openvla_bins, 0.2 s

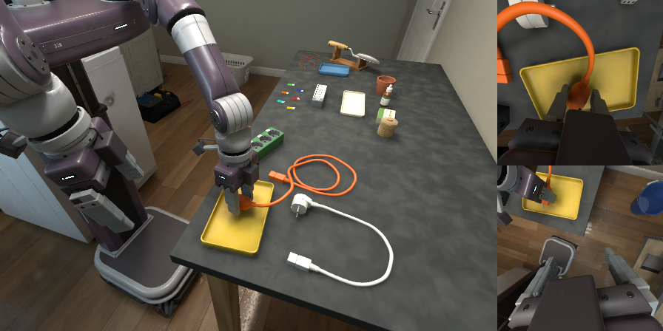R -193 50 418, 22 65 72, 13 71 -69, 93. L -18 85 614, 6 80 59, -57 51 -64, 43. Camera 1362, 0 -76 -65

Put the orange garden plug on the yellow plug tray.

128 128 128 128 128 128 251 127 113 117 127 128 129 141
